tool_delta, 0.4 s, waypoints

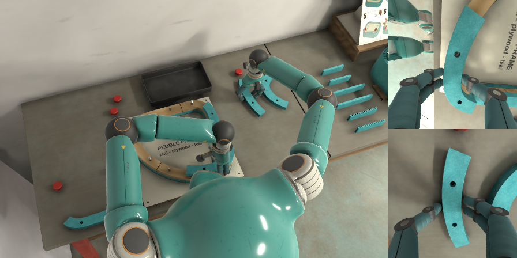R 281 1307 948, 0 100 0, 93 0 37, 41, tips 0 -30 146, 12 29 147, -12 29 147. L 130 1226 582, 1 100 0, -36 0 93, 29, tips 0 24 145, 12 -22 146, -12 -22 146. Base. Camera 1325, 3 86 51, 100 -4 0

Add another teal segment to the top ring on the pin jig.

R500500500500500500476t500508500i500492500m500492500 L501499519500500500485t500488497i500510497m500509497 B500500500
